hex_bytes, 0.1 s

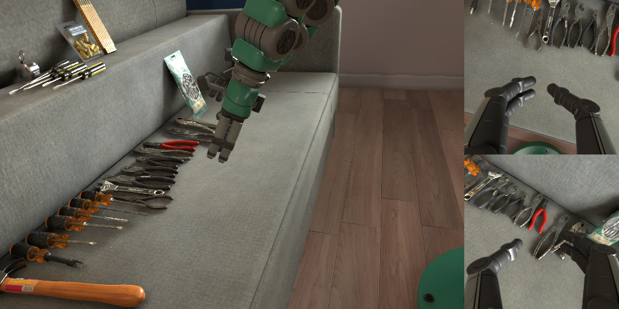R -57 327 895, -71 69 14, -13 -32 94, 60, tips 0 -39 145, 12 38 146, -12 38 147. L -51 336 667, -42 91 4, 10 1 99, 17, tips 0 17 145, 12 -17 147, -12 -17 147. Camera 445, -4 46 89, 100 8 0

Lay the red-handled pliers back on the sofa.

done
